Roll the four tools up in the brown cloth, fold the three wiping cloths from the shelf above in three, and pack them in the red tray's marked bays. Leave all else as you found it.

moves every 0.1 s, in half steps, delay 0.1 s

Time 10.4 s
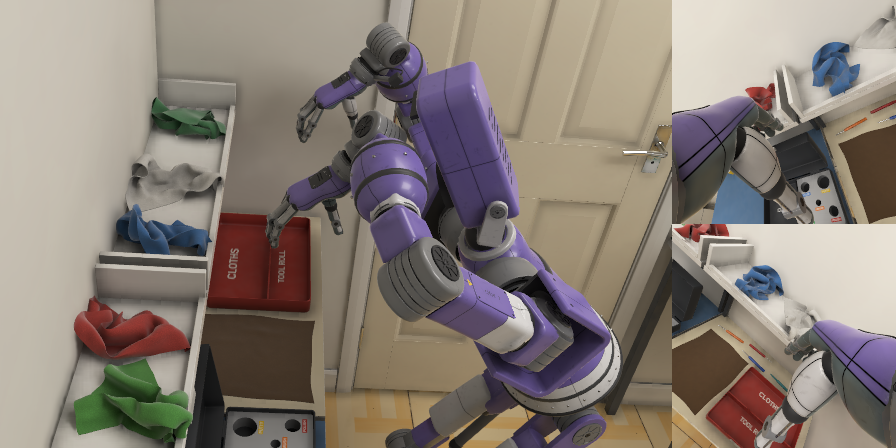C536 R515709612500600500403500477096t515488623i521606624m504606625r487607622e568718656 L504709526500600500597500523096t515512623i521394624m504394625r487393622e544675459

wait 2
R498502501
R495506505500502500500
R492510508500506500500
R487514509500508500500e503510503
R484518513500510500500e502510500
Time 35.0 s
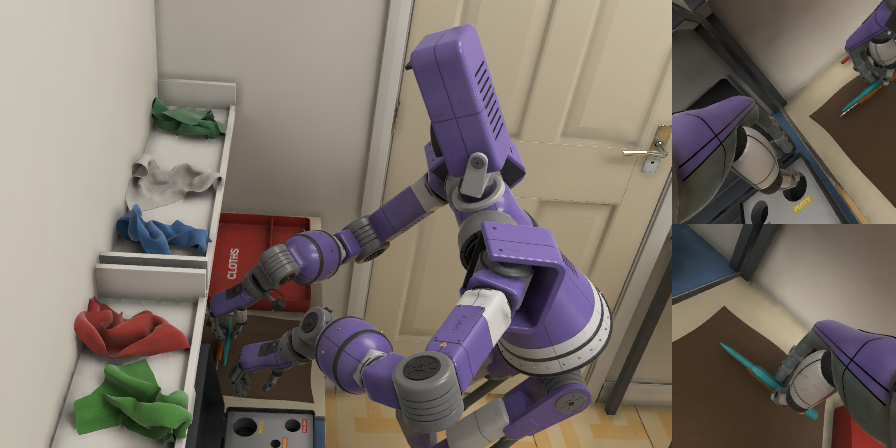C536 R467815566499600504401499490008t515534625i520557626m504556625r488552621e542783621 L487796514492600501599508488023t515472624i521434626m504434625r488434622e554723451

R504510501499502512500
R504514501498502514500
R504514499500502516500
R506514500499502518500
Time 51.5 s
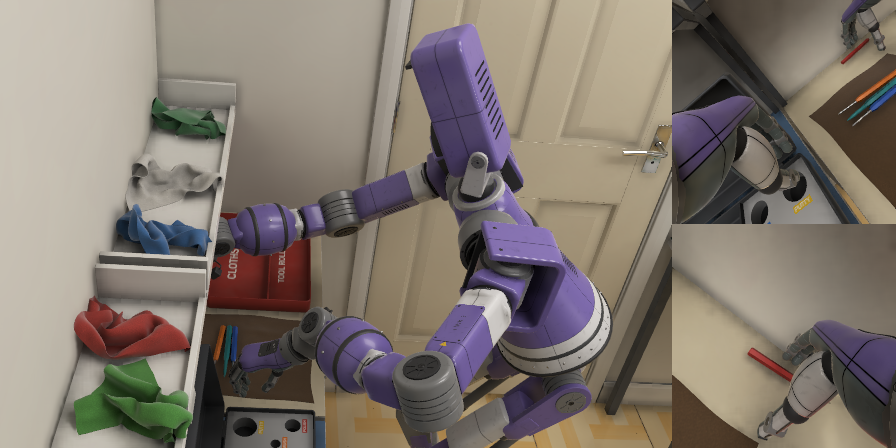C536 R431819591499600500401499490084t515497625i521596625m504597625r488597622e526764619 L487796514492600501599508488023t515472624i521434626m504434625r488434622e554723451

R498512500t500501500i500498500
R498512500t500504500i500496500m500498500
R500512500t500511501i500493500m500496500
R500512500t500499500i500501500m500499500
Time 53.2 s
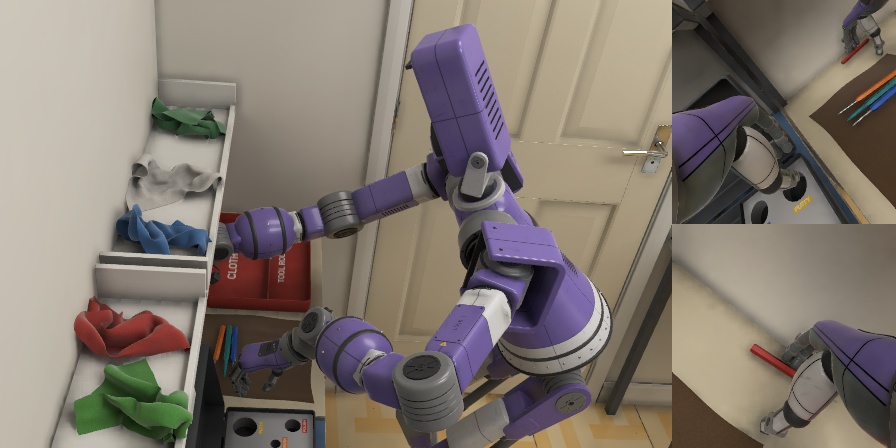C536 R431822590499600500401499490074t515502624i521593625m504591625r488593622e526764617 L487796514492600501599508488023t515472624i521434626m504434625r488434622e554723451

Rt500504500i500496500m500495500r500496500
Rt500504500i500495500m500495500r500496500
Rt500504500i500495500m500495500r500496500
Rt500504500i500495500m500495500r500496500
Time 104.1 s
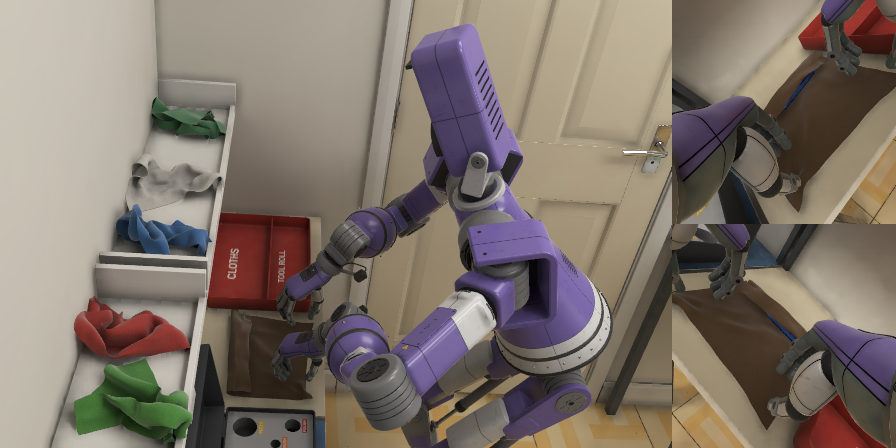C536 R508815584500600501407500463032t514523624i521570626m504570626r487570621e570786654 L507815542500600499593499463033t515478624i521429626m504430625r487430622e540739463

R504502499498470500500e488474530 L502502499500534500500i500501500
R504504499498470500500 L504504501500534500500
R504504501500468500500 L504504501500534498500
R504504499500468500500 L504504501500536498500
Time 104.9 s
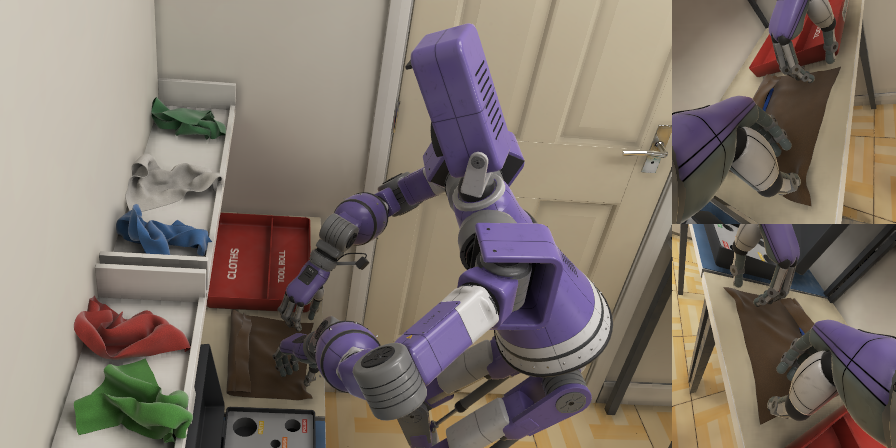C536 R510816584500600501433501426032t515524624i522570625m504570626r487570621e566778664 L509816542500600499564499423031t515477624i521430626m504430625r487430622e541730461

R504504499498470500500 L502502500500536500500
R504504499500470500500 L504504501500534500500e481472516
R504504499500468500500 L504504501500534498500e476464523
R504504499500470500500 L504504501500534498500
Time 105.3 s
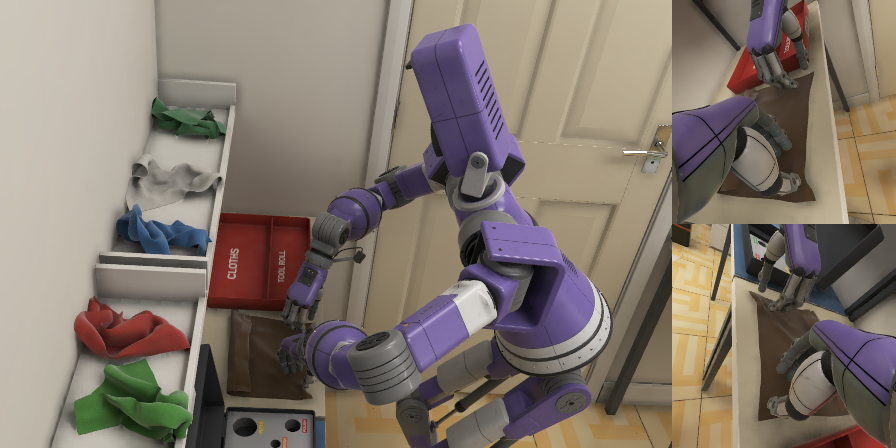C536 R511817583500600501451500413032t515524624i522570625m504570626r487570621e563774666 L510817542501600499543499410031t515477624i521430626m504430625r487430622e538724463

R502508500500474500500 L502506500500530500500e461450546
R502514499500480500500 L502512500500524500500e466464545
R500520500500488500500 L500520500500514500500e478492529
R502522499500494500500 L498524500
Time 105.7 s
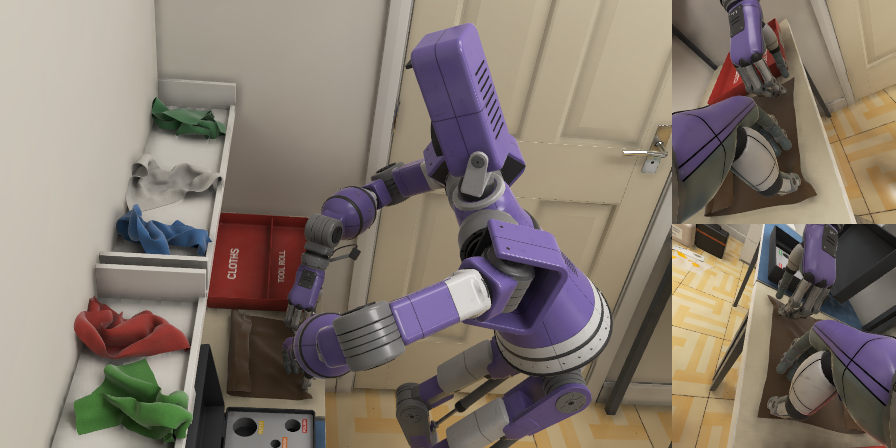C536 R511819583499600500466500406032t515524624i522570625m504570626r487570621e561772666 L510819542501600500524500403031t515477624i521430626m504430625r487430622e531716471

R502516500 L502518500500502500500
hold
L500500500
hold
hold
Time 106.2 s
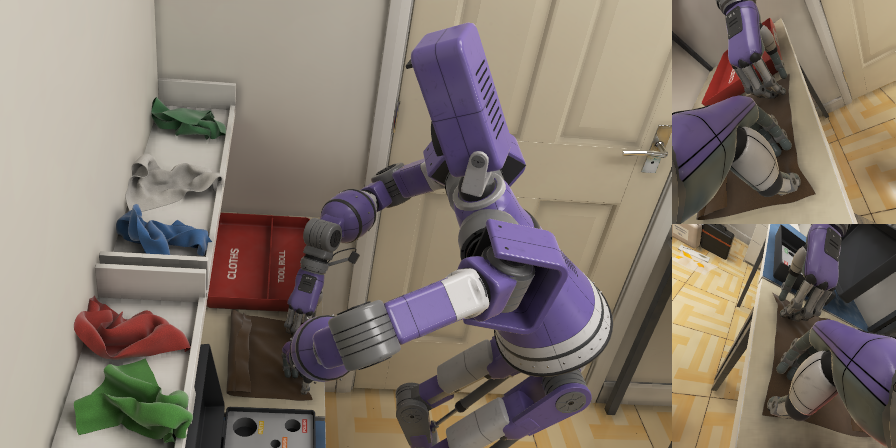C536 R511822583500600500468500405032t515524624i522570625m504570626r487570621e561772666 L510822542500600500523500403031t515477624i521430626m504430625r487430622e529718473

hold
R500502500 L500502500
R500506500 L500504500
R500506500 L500506500
R500506500 L500506500
R500506500i499500500 L500506500
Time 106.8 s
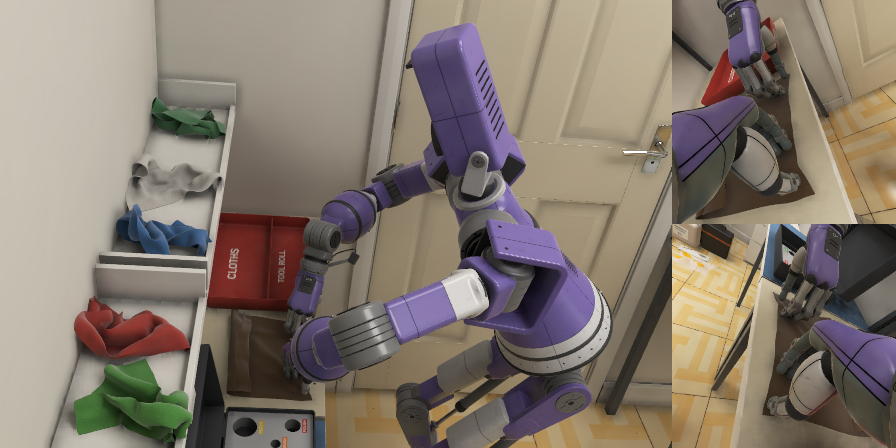C536 R511822583499600500468500405031t515524624i522570625m504570626r487570621e561773666 L510822542500600500523500403031t515477624i521430626m504430625r487430622e529718473

hold
R500506500500498498500i499499500m501500499 L500506498
Li499499500
Lt501499500
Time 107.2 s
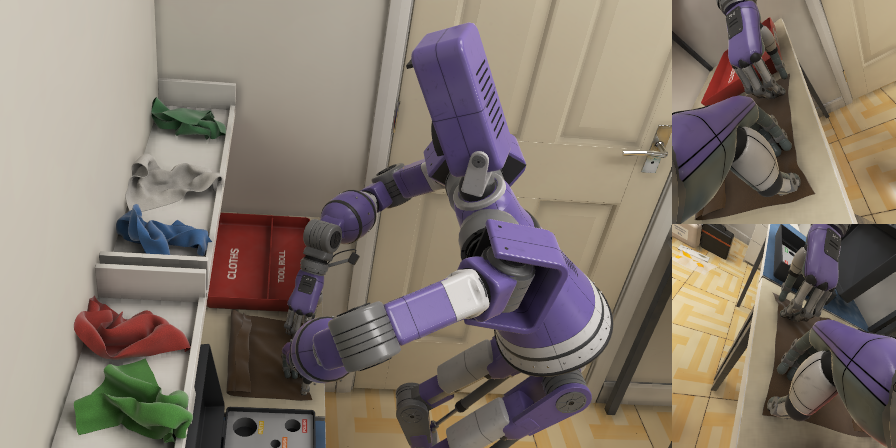C536 R511822583500600500468500405031t515523624i521570625m504570625r487570621e561773666 L510822543500600500523500403031t515477624i521431625m504430625r487430622e529718473

hold
Rm500500501 Li500499500
Ri501500500
Li500498500
Rm499500500
Rt500503500i500498500m499497500r500498500 Lt501497500i500501500m500502500r500503500
R500506500t500505500i500496500m500495500r500495500 L500504500t501495500i500504500m500505500r500505500
R499506498m500495500 L500504502r500505500
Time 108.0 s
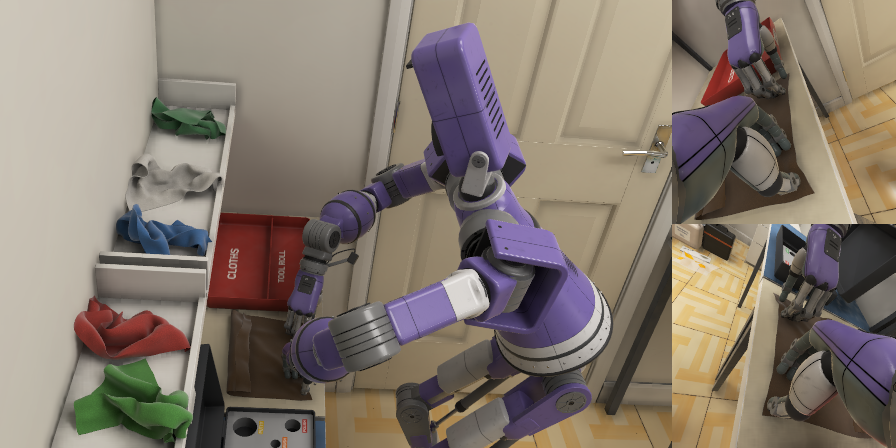C536 R511822583500600500469500405031t515523624i521569625m504569625r487570621e561773666 L510822542500600500523500403031t515476624i521430625m504431625r487430622e529718473

R499506496t500505500i500496500m500495500r500495500 L499506504t500495500i500504500m500505500r500505500
R499506496t500505500i500496500m500495500r500495500 L499506504t500495500i500504500m500505500r500505500
R499506496t500505500i500496500m500495500r500495500 L499506504i500504500m500505500r500505500
Rt500505500i500496500m500495500r500495500 L499506504t500495500i500504500m500505500r500505500
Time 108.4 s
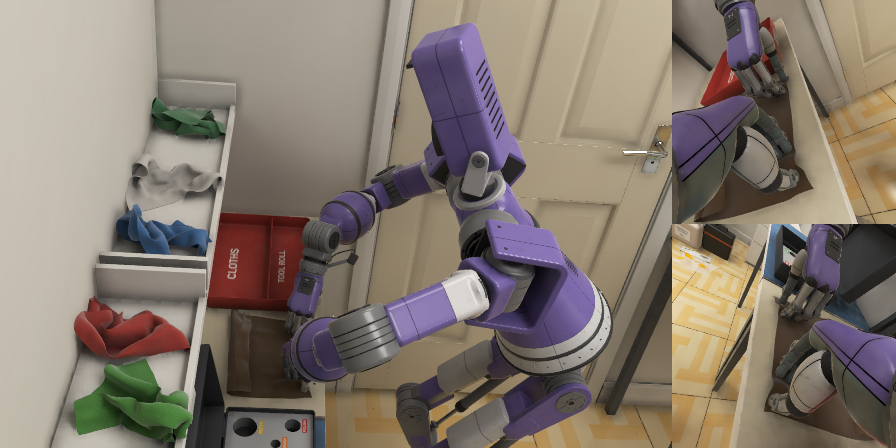C536 R511822582500600500469500405021t515528625i521565625m504563625r487564621e561773665 L510822543500600500523500403021t515472625i521435625m504436625r487437622e529719473

R499506498t500506500i500496500m500494500r500495500 L500504502t500495500i500504500m500505500r500505500
R499506498t500506500i500496501m500494500r500495500 L500504502t500494500i500504501m500506500r500505500
R499506498t500506499i500496500m500494499r500495500 L500506502t500494499i500504500m500506499r500505500
R499506498t500506500i500495500m500493499r500495500 L500506502t500494499i500505500m500506499r500506500
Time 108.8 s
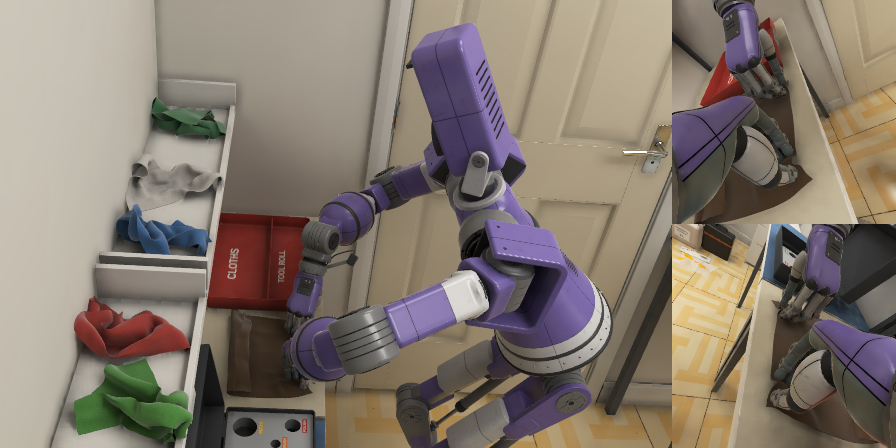C536 R511822581500600500469500405011t515533625i521560625m504558626r487557622e560773664 L510822544500600500523500403012t515467625i521440625m504441626r487443622e529720473

R499506498t500506500i500494500m500493499r500495500 L500506502t500494500i500506500m500506500r500506500
R499506498r500495500 L500506502m500506500r500506500
Rt501506499i500494499m500494499r500495500 L500506502t501495500i500506500m500506500r500505500
R500506498t500507499i500493498m500493499r500495500 Lt501492499i500506499m500501499
